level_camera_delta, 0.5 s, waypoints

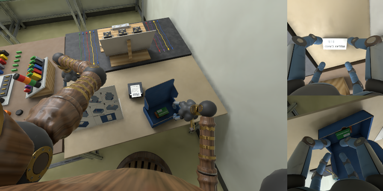R 239 844 361, -23 91 35, -70 -40 59, 48, tips 0 -33 178, 33 0 179, 0 34 179, -34 0 179. L -539 918 632, 0 100 -1, 66 0 -75, 108, tips 0 64 179, 64 0 179, 0 -64 179, -64 0 179. Base. Camera 1019, 0 87 50, 100 0 0

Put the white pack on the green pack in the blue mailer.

R500500500500500500499t500500500i500500500m501501500r500501500 L500582500501500500501t500500500i500500501m500500501r500500500 B500500500
